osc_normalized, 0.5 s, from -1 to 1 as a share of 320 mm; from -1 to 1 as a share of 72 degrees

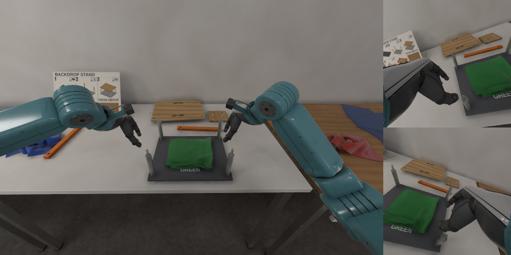R 594 -124 187, 3 37 -93, 98 -21 -5, 26, tips 15 20 124, 15 79 125, 6 43 75. L 571 183 186, 6 -35 -94, -96 -27 4, 27, tips 15 -18 125, 15 -77 125, 6 -44 74. Base. Head 0 36. Camera 185 0 508, 81 0 -58, 0 -100 0

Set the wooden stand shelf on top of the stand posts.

[0.095, 0.048, 0.020, 0.203, 0.086, -0.379, 0.71, 0.002, 0.019, -0.005, 0.002, -0.029, -0.006, 0.000, 0.000, -0.003, 0.046, 0.067, 0.022, -0.220, 0.057, 0.416, 0.75, 0.001, -0.037, -0.007, 0.005, 0.040, -0.008, 0.000, 0.001, -0.005, 0.000, 0.000, 0.000, 0.000, 0.000]
